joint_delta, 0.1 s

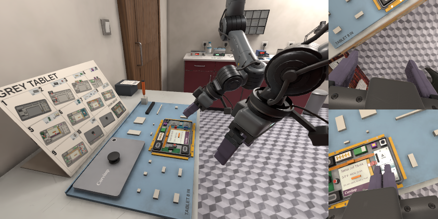R joints -4 10 -92 76 83 -48 35, 205 -52 84, 62 -20 -76, -30 -95 0, 7. L joints -57 20 -3 122 -24 -46 -12, 109 214 137, 18 -21 -96, -77 -64 0, 94. Torso joints 727. Base. Camera 254 511 395, 7 -88 -47, -100 -8 -1

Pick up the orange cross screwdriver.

R432512576570507563373523 L499500499499502501498500 B500500500
